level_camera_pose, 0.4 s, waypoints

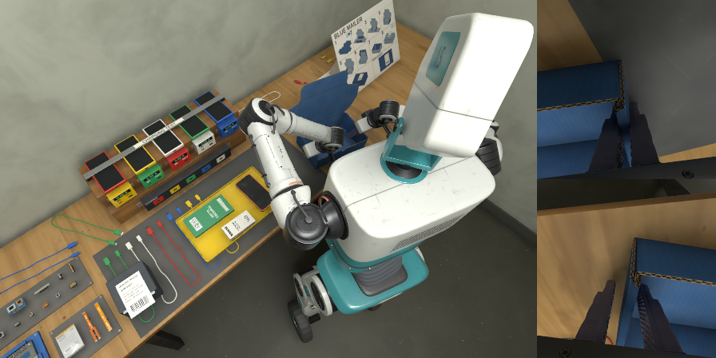R 351 1024 848, -18 91 38, -89 1 -45, 31. L 149 1023 745, -21 89 41, -89 0 -45, 9. Base. Camera 1049, -1 85 52, 100 1 0
R588756462482591538411501455031 L537756436479589541411500455009 B500500500

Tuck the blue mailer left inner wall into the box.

R584734461478597514411487456026 L537756436479589541411500455007
